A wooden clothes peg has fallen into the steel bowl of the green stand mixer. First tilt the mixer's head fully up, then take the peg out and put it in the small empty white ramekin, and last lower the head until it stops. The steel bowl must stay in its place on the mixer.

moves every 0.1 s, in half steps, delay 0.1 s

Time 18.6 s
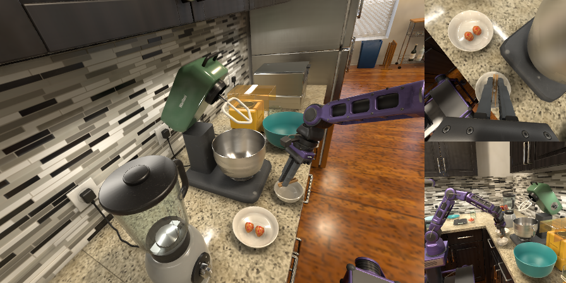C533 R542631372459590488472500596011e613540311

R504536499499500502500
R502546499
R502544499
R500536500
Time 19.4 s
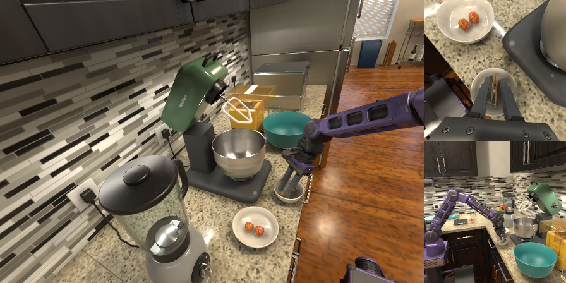C533 R543643372458590488472499596023e611543314

hold
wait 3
R508472502
R515442504
R518414509505498504500
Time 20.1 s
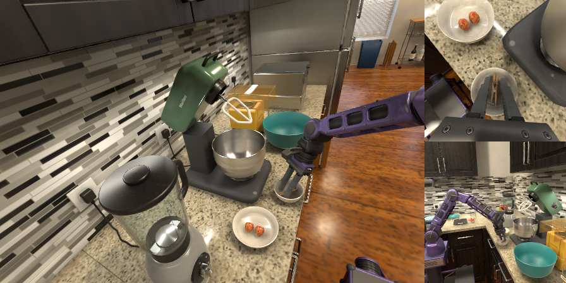C533 R543641372458590488472500596023e612542313

R513400514515496506503
R505390518524496511500
R495390517530494512500
R488396520533492515500
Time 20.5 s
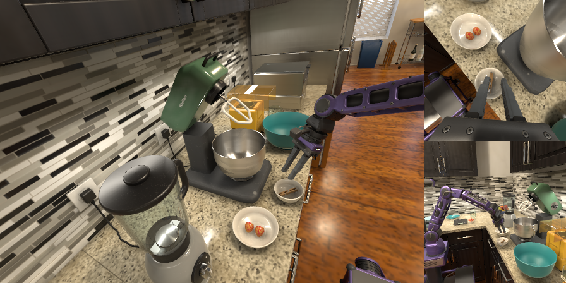C533 R546618375453588499470485594026e623534304

R485400519535490516500
R485404519535492516500
R485406519535492516500
R483406518535492516500
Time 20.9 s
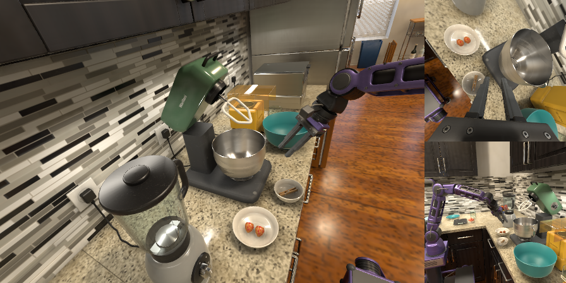C533 R543596379442580517467458585026e632530297

R480406519535492516500
R478406521535492516500
R475406522535492516500
R473404522535492516500
